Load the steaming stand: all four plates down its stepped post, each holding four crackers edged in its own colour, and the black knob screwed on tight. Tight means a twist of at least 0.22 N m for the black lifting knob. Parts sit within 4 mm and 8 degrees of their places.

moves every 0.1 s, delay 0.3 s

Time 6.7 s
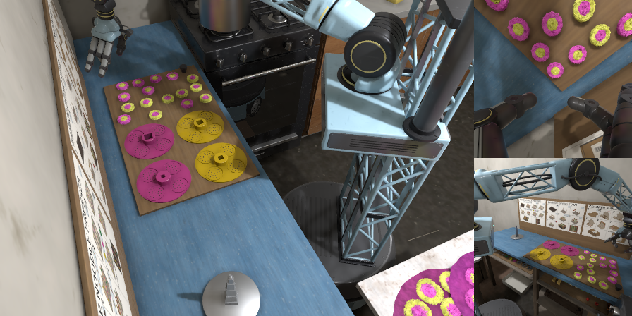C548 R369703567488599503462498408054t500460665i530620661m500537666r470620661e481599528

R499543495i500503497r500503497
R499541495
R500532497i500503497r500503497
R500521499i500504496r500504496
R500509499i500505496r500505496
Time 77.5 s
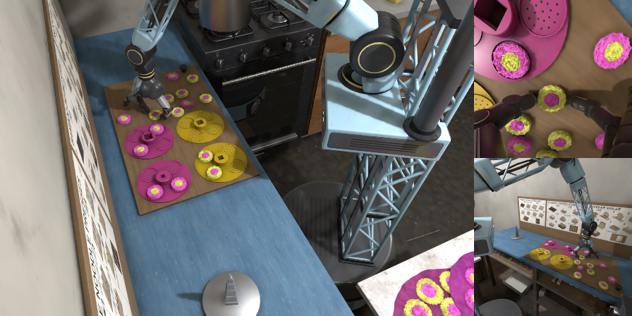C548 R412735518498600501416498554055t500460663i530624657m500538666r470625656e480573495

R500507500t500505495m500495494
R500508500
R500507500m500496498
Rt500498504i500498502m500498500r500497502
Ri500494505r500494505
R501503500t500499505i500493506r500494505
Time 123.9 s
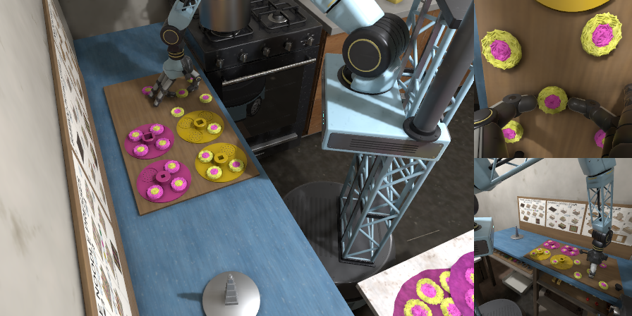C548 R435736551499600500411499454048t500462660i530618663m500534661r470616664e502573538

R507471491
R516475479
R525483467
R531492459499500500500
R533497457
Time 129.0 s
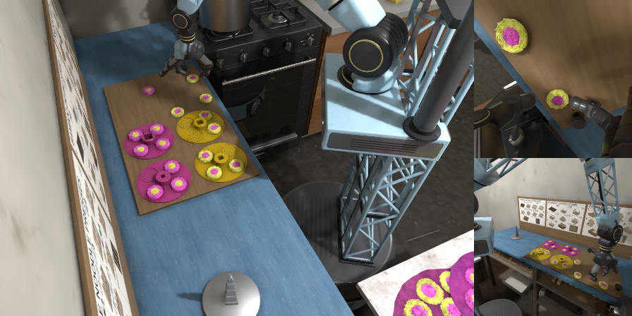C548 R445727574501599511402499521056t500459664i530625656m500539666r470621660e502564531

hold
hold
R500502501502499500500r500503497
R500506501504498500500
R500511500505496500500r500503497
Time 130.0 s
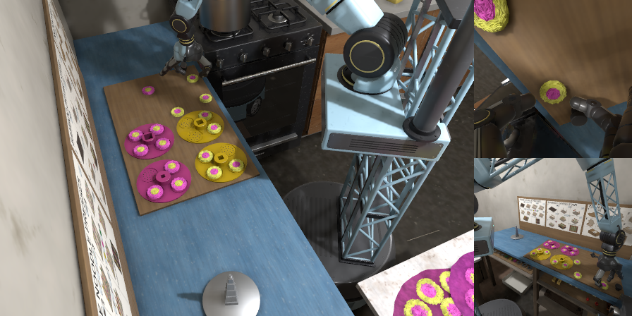C548 R445732577501598519401498517056t500459664i530625656m500539666r470618663e496569527

Rr500503497
Rt500499501
Rt500501498m500498497
R499505500t500505495m500495494
R499507500m500495495
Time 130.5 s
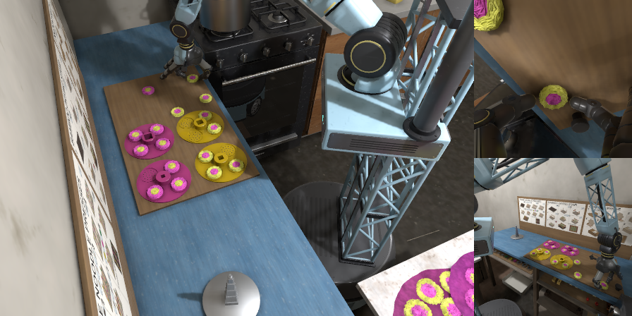C548 R445734577502598519401498516056t500460663i530625656m500539666r470624657e495570526

R500508500m500495497
R500507500t500501501m500501500
R500506500t500498505i500496503m500499500r500497503
Ri500493506r500493506
R500504500t500501502i500493506m500496499
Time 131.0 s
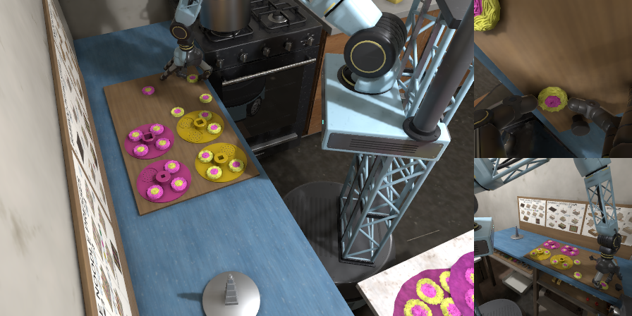C548 R445736577501598520401498516048t500463657i530625656m500534660r470625657e494571526

R500503500i500494505
R500499500i500493505r500496503
R500491500t500502500r500496503
R502480496i500495504r500496503
R504471490r500497502
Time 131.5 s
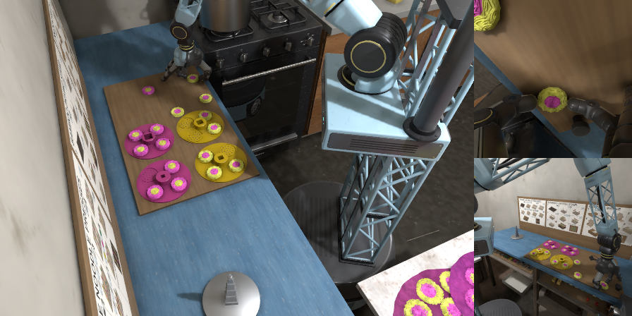C548 R444736577501598519401498516048t500462659i530619662m500533660r470618663e495571526

R510474474
R515483460499500500500
R518492451498501500500
R519497449498501500500
R519500449498501500500
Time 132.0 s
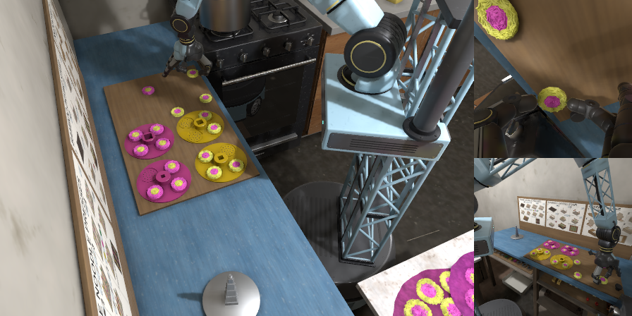C548 R448725567500598519401497516047t500462659i530614666m500533660r470613666e499559519

R519500448498501500500
R519499449498501500500
R519500449498500500500
R519500448498500500500
R520500448498501500500
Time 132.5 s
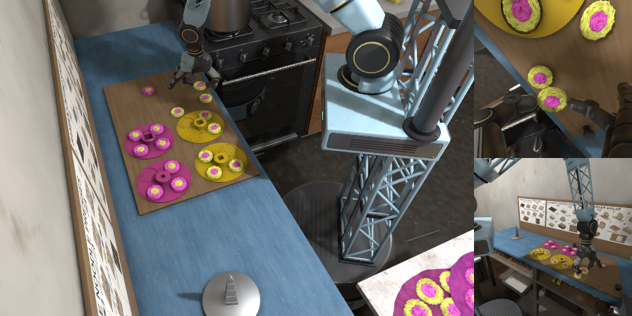C548 R458724540499599516402496518047t500462659i530614666m500533660r470613666e499551503

R519500449497501501500
R519500449
R519500449498501500500
R519500448498501500500
R519500449498501500500
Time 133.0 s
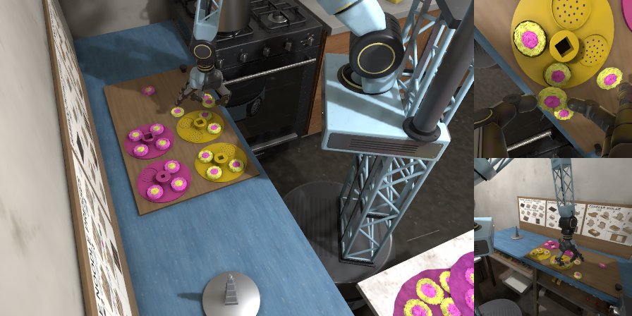C548 R467724516498599513402495519047t500462659i530614666m500533660r470613666e500545486

R520500450498501500500
R519501449498501500500
R518503451498500501500
R516504458498500501500
R513505466
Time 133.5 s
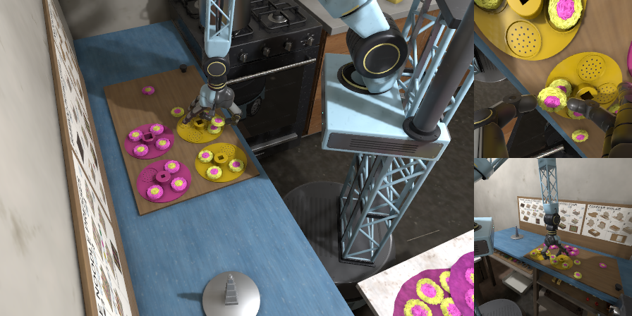C548 R478724486497599510402495521047t500462659i530614666m500533660r470613666e501542467

R509506476
R506505484
R503503493
hold
hold
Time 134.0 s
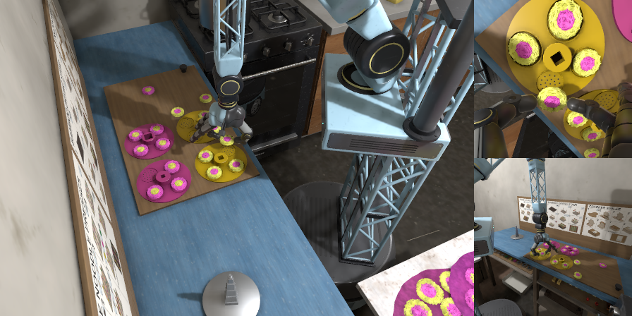C548 R484727470496599509402494521047t500462659i530614666m500533660r470613666e501544454

R500500500
R500501500
R499504500499500499500
R498507501
R498512502
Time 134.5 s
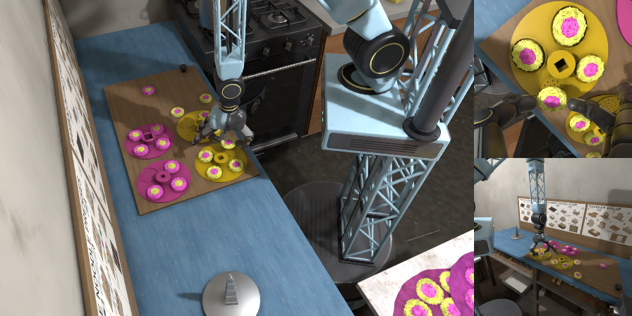C548 R484727469496600509402494521047t500462659i530614666m500533660r470613666e501544454

R499514501499500500500
R499513500
R500509501m500498500
Rt500501500m500499500
Rt500500501m500501500
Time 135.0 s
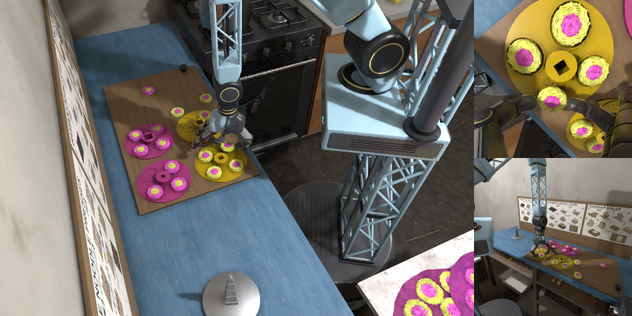C548 R483732470497600507402496521047t500462659i530614666m500533660r470613666e495549456

R499499500t500499502
R500499500t500498502m500501500
R500498499t500498503m500501501
R500498500t500495506m500503504
R500499500t500496505i500501499r500501499
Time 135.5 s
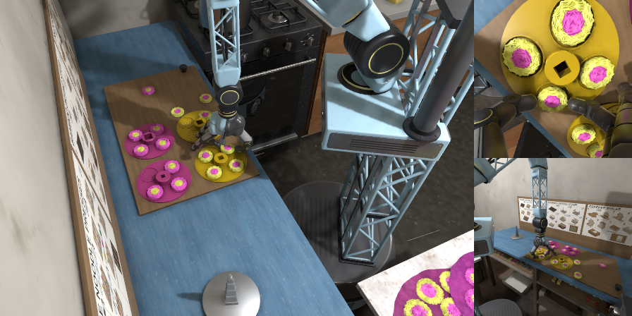C548 R483734470497600507402496521049t500462661i530614666m500534660r470613666e495550456

Rt500499501i500506496m500503504r500506496
Rt500501498i500506495r500507495
Rt500501497
R500500500t500501497r500501499
R500493500t500499499
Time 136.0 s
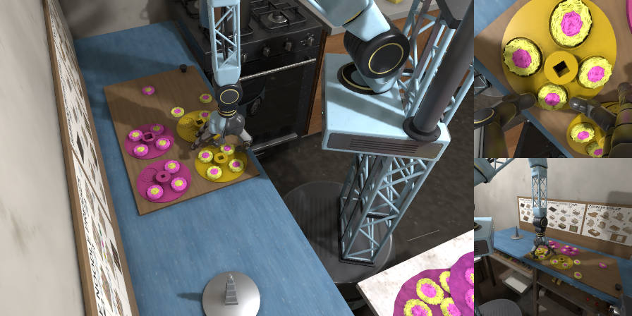C548 R483733470497600507402496521056t500459665i530617663m500538665r470617663e495549457

R500486502t500499501i500503498r500502498
R497481513500501500500i500504497r500504497
R491480526r500504496
R487486539499504500500i500502498r500503497
R485493547499506500500
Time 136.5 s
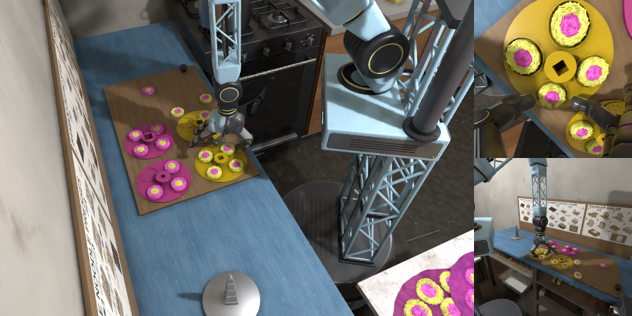C548 R483728472497600507403495522056t500459663i530622659m500539666r470621660e499545459

R483498552499508499500
R482500553498508499500
R482500553498509500500
R483500553498509501500e503506544
R483500552499509501500e503507540
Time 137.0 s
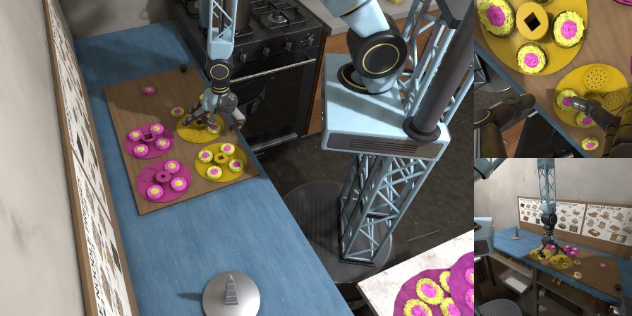C548 R475725495499600505405497532056t500459664i530624657m500539666r470624657e501543483

R483500552499508501500e504508540
R483501553499508501500
R483502553498508501500
R484503548499507500500
R486503542499506500500
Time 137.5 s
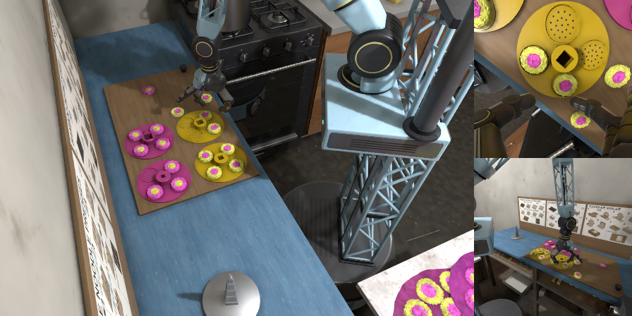C548 R467725520498600503411497545056t500459664i530624657m500539666r470624657e503547505

R490505530
R494505520500502501500
R497503510
hold
hold
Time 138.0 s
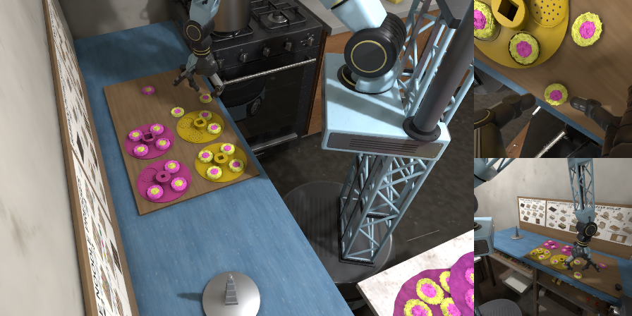C548 R460727542499600501416499554056t500459664i530624657m500539666r470624657e504553518

hold
R501504499
R502509499
R502515499500499500500
R501517499
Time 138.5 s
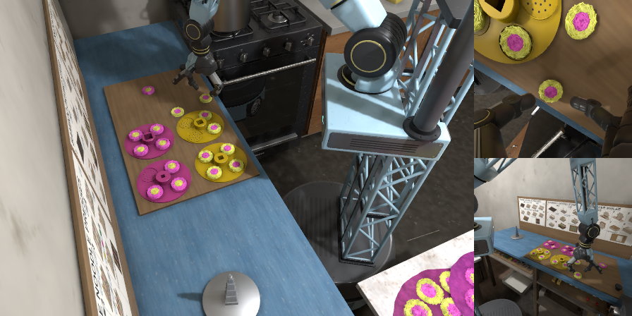C548 R460728543498600501416498554056t500459664i530624657m500539666r470624657e504553519

R501515499
R500510500
R500506500
hold
hold
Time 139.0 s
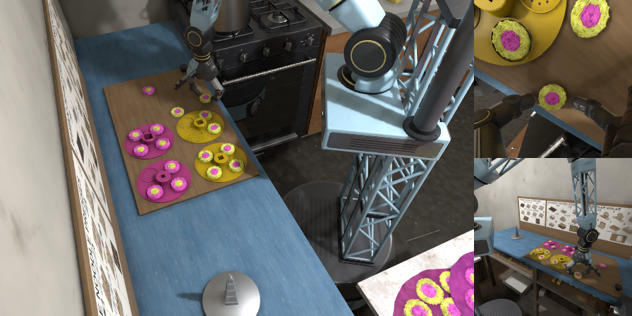C548 R460734542498600501415498553056t500459664i530624657m500539666r470624657e500559521

hold
R500505500t500504496m500496495
R500507500t500505495m500495494
R499508501501500501500m500495495
R499507501m500496498
Rt500498505i500498501m500498500r500498502
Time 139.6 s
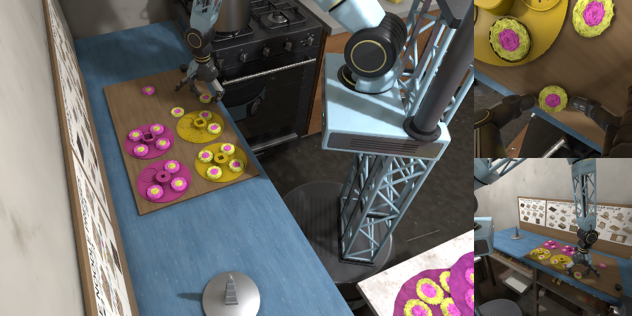C548 R461735542499600501415499553052t500461661i530624657m500536663r470624657e500560521

Ri500495505r500496504
R499503500i500495504m500499501r500495505
R499502500t500501501i500494505m500497499r500492506
R499498500i500497502r500496503
R499491500
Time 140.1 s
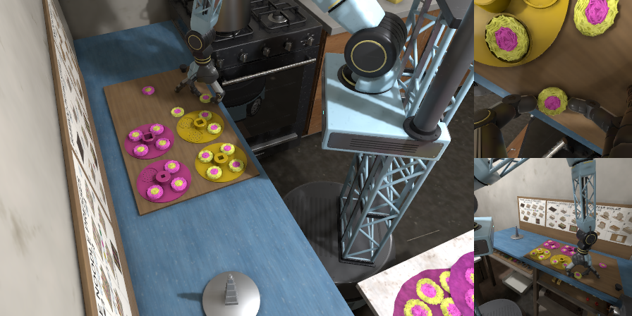C548 R460736542499600501415498553048t500463659i530622659m500534661r470622659e499560521

R500480496t500502499i500504497m500497499r500497502
R499472490500502500500
R497475474500506500500
R494483460501511500500
R493491450501514500500
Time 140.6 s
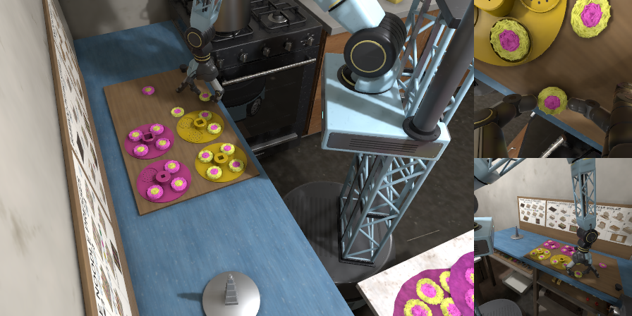C548 R460731541498600501416498554048t500463659i530615665m500534660r470615664e502554518

R492497447500516500500
R493500447500516500500
R493501448501516500500
R493501447501515500500
R493502450500514500500
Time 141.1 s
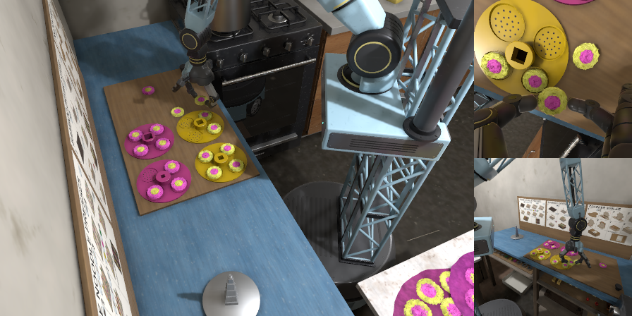C548 R457725516498600502432497573048t500463659i530618663m500534660r470614666e498549496

R494504458500512500500
R495505465500509500500
R497506475500505500500
R498505485
R499503493
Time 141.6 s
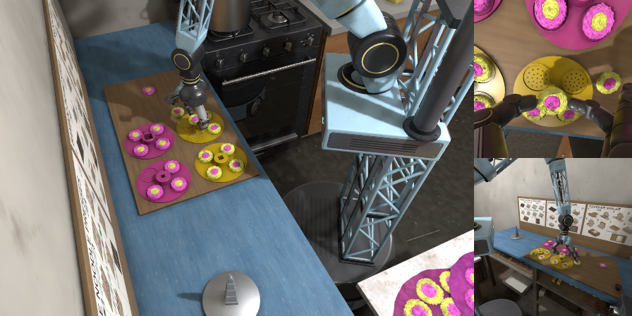C548 R454726494499600504451496587048t500463659i530618663m500534660r470614666e494549474

R499501498500500501500
R500500500
hold
hold
R500503499
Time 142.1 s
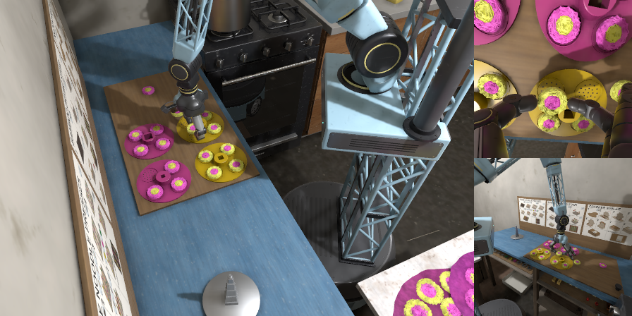C548 R453728488498600504453496588048t500463659i530618663m500534660r470614666e493550470

R501507498
R501512498
R501514499
R500513500
R500509500m500498500
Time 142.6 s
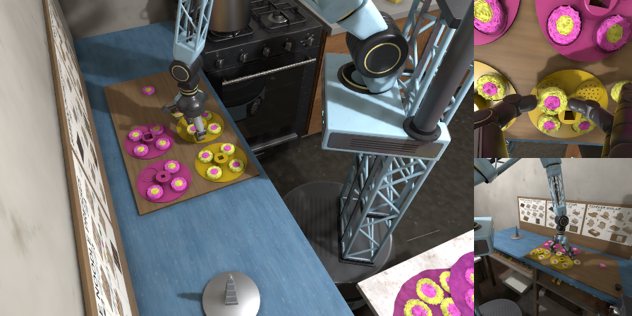C548 R453729488498600504453496588048t500463659i530618663m500534660r470614666e491552471

Rt500501500m500499500
R500500500t500500501m500501500
Rt500499502
R500498500t500499502m500501500
R500498500t500498503m500501502
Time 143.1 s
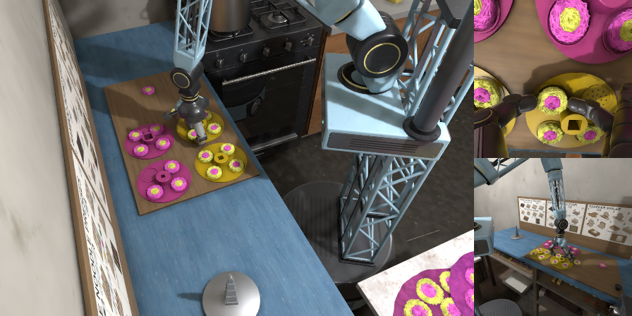C548 R453734488498600504453496588048t500463659i530618663m500534661r470614666e489555471

R500498500t500498504m500503505r500501500
Rt500499501i500503497m500503505r500506496
Ri500505496r500508494
Rr500507494
Rr500505495
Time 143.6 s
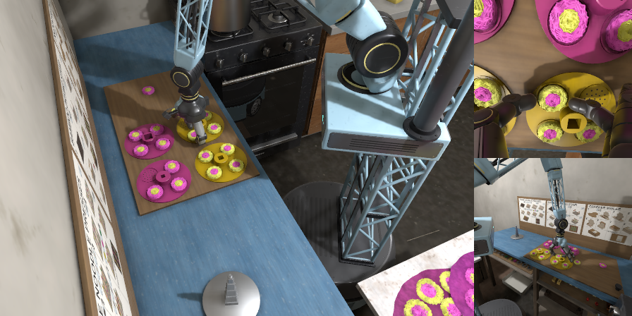C548 R453733488498600504453496588054t500460664i530618663m500537664r470615665e489555471

R500498500t500499500i500505496r500503497
R500493500r500505496
R500486502500501500500r500505496
R495481510499503500500
R489480520499506500500
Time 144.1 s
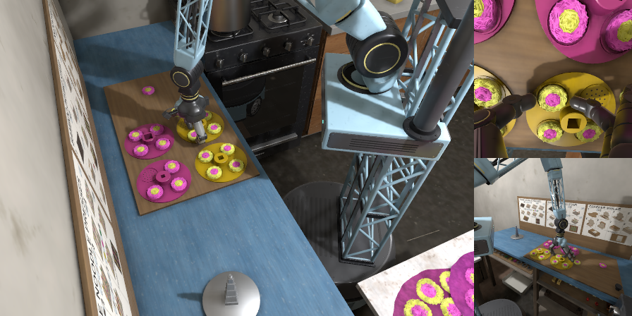C548 R453733488498600504453496588056t500460663i530623659m500538666r470620661e490554471

R486486526500511499500r500501499
R485493526500516499500
R485497526500518500500
R485499527499518500500
R486500527499518500500
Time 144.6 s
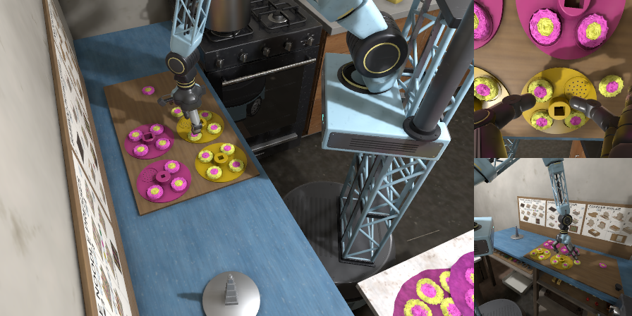C548 R448725497499600503467497594056t500459664i530625657m500538666r470623658e493551473

R485501526500518500500
R485501527500518500500
R486502526500518500500
R487503525500516500500
R488503521500514501500
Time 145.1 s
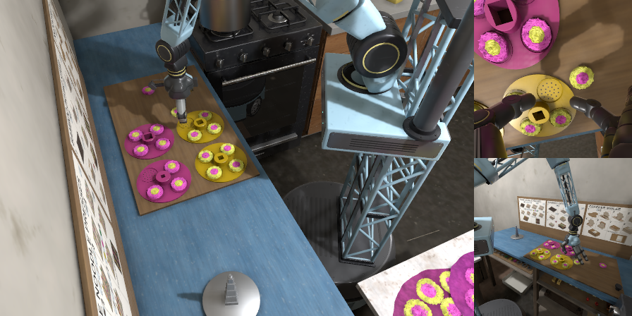C548 R441724509500600502497498600056t500459664i530625657m500538666r470623658e489556477

R491504517500510501500
R493504514500505500500
R496504508500502500500
hold
hold
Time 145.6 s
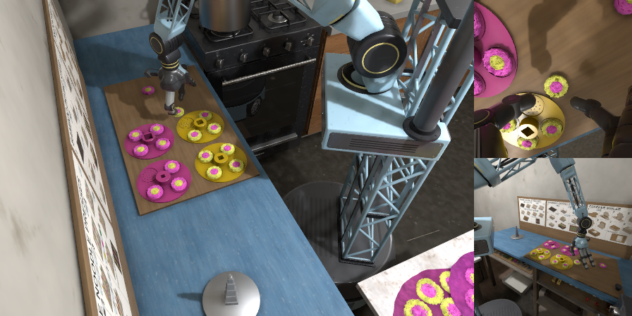C548 R435726521501600501521498598056t500459664i530625657m500538666r470623658e485561480

hold
R499504499
R499509498
R500514499501499500500
R500517499
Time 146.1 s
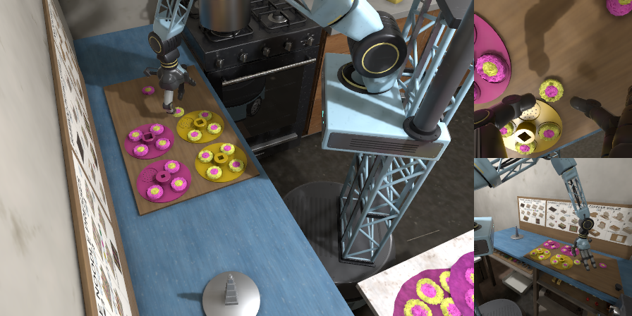C548 R434727522501600501522498597056t500459664i530625657m500538666r470623658e484562481

R500515499
R500511500
R501506500
hold
Rt500500501
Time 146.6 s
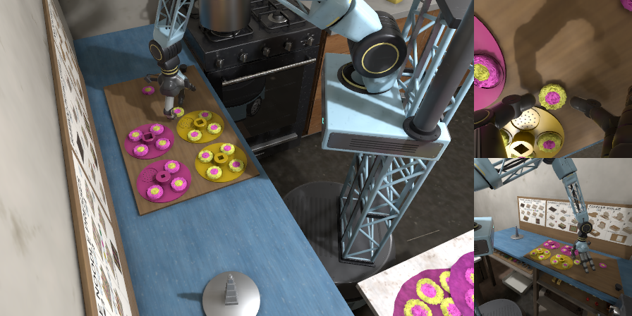C548 R434735521501600502521498598056t500459663i530625657m500538666r470623658e481567481

hold
Rt500502498m500498497
R501504500t500505495m500495494
R501506501m500495495
R500506500m500496497
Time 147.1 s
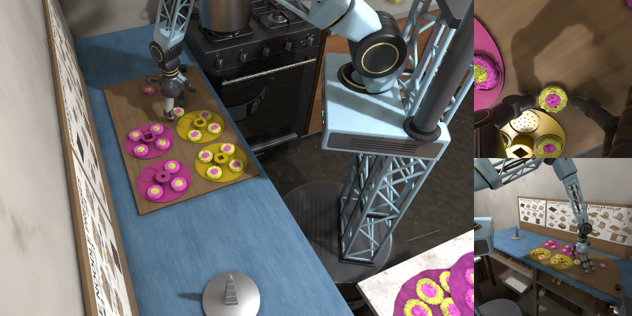C548 R434735521500600502521498598055t500460663i530625657m500538665r470623658e481567482

R500505500t500499503i500499501m500499500r500501499
R500504500t500498505i500496503m500499501r500499501
Ri500495504r500497502
Rt500500502i500494505m500497498r500497503
R500502501i500494505
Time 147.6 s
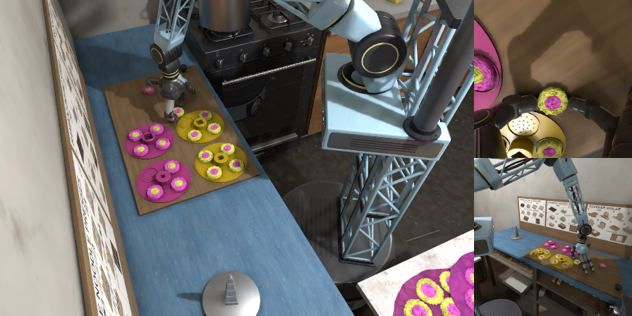C548 R434736521500600502521498598049t500463658i530623658m500535661r470623659e480568482

R501497501i500494505m500497498r500495504
R501490501i500496503r500497502
R501480498t500502499r500498502
R503472494r500498502
R511474482
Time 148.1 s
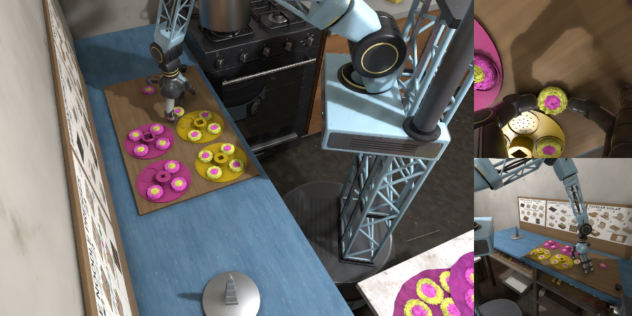C548 R434735522500600502521498598049t500462661i530615665m500534660r470617664e481567482

R519483472501500499500i500499500m500498500r500501499
R521494469
R518502472501500499500
R513507481501500500500
R508507488
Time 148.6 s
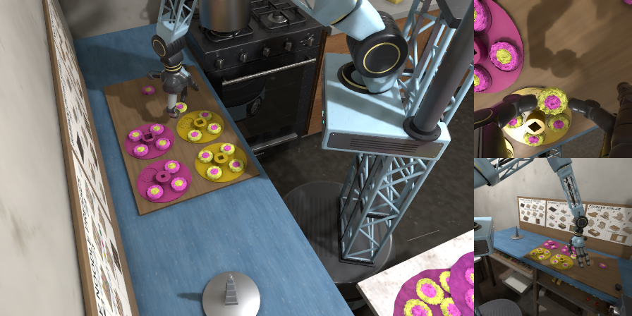C548 R440724511501600503522497598048t500462660i530612666m500534660r470615665e488556473

R504504495
R501502499
hold
hold
R499503499
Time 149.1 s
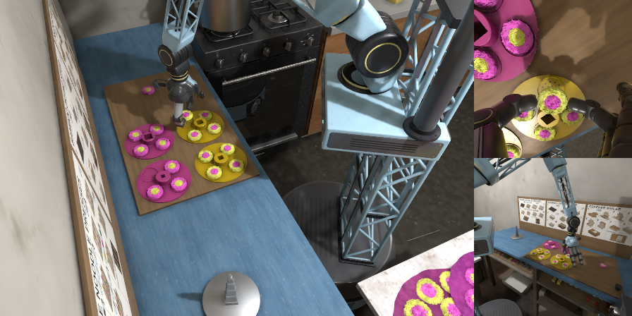C548 R444727506501600504522496598048t500463660i530613666m500534660r470614666e488556470

R499507498
R499512498
R499514499
R500513500
R500509500r500503498
Rt500501500m500499500r500501499
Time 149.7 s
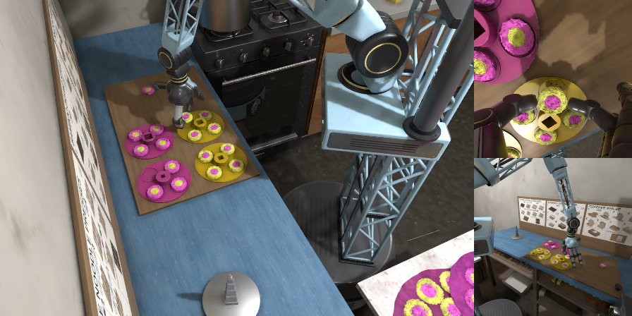C548 R444731505501600504522496598048t500463660i530613666m500534660r470614666e486559471

Rt500500501m500501500r500499500
R500499501t500499501r500499501
R500498501t500498502m500501501r500498502
R500498500t500498503m500501502
R501498500t500497505i500502499m500504506r500502499
